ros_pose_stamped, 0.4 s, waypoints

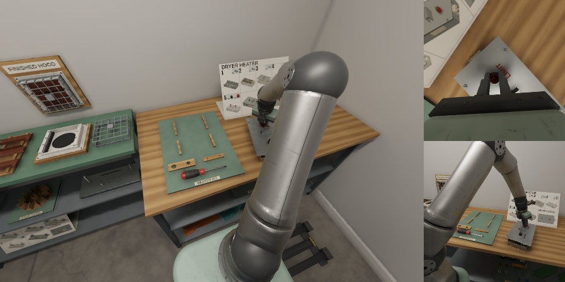R 513 -355 71, 21 -30 -93, -82 -57 0, 18. Camera 5 123 641, 63 -24 -74, -35 -94 0
pose: {position: {x: 0.5133, y: -0.3548, z: 0.0712}, orientation: {x: 0.872, y: -0.453, z: 0.165, w: 0.087}}
gripper: {position: 0.0184}

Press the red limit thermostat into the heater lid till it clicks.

pose: {position: {x: 0.5129, y: -0.3558, z: 0.0576}, orientation: {x: 0.871, y: -0.454, z: 0.164, w: 0.087}}
gripper: {position: 0.0000}
